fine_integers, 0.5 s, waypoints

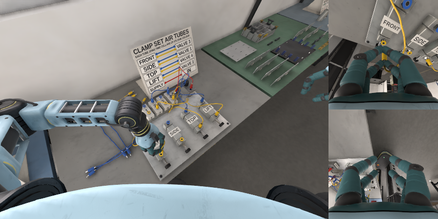R 444 -546 286, -8 12 -99, -83 -56 0, 25, tips 19 -20 131, 19 21 131, -19 20 131, -19 -21 131. L 268 37 147, -15 -29 -94, 88 -47 0, 0, tips 19 3 132, 19 -7 133, -19 -4 131, -19 9 132. Base. Head 2 57. Camera 123 0 656, 54 2 -84, 3 -100 0
44380,-54567,28640,-27131,14310,1985,2495,1857,-2034,13116,1857,2080,13123,-1857,2042,13107,-1857,-2066,13110,26785,3651,14725,25163,15148,-4286,0,1857,338,13193,1857,-659,13338,-1857,-446,13142,-1857,895,13161,0,0,0,268,10016

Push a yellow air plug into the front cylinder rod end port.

44384,-54583,28629,-27129,14308,1973,2463,1857,-2035,13113,1857,2084,13118,-1857,2044,13102,-1857,-2040,13105,26733,3953,11622,25570,15383,-3481,0,1857,-862,12593,1857,1441,12238,-1857,1056,12341,-1857,-710,12359,6,16,3,271,10017
